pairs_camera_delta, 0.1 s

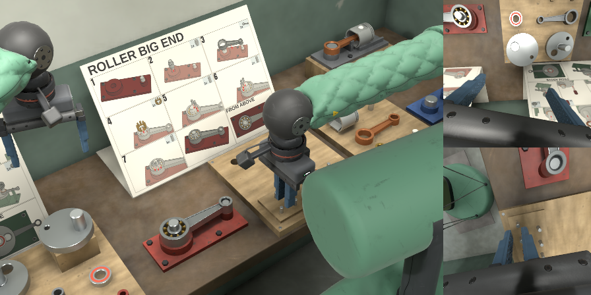R 126 98 1142, 5 75 65, -57 -51 64, 17. L -304 7 1027, 0 75 66, -94 22 -25, 110. Camera 1743, -5 -76 -65

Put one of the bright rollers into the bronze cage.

R: position x=-1 y=+2 z=+3 rotation rx=-0.1 ry=+0.3 rz=+0.2 | L: position x=-2 y=+1 z=+1 rotation rx=-0.1 ry=+0.0 rz=+0.0
